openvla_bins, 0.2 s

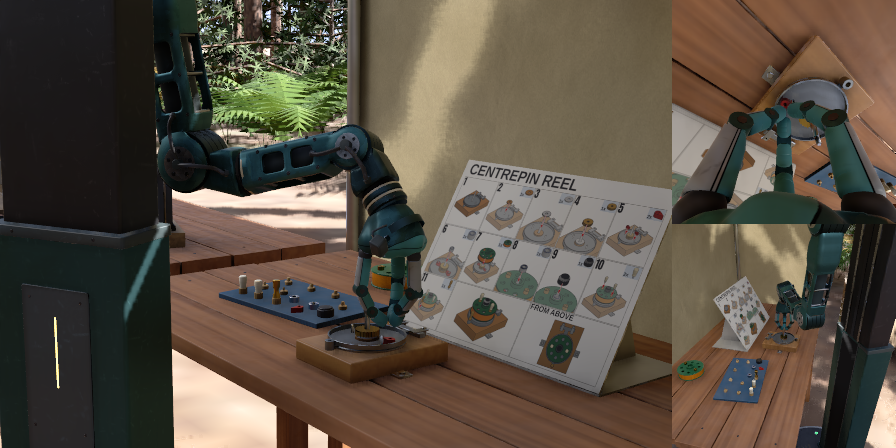R 79 131 1471, 0 98 19, -71 -13 69, 5, tips 0 -6 152, 12 7 152, -10 6 152. Base. Camera 477, 1 -98 -18

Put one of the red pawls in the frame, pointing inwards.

128 128 127 126 128 128 0 128 128 128 127 127 126 129 128 127 128 128 128
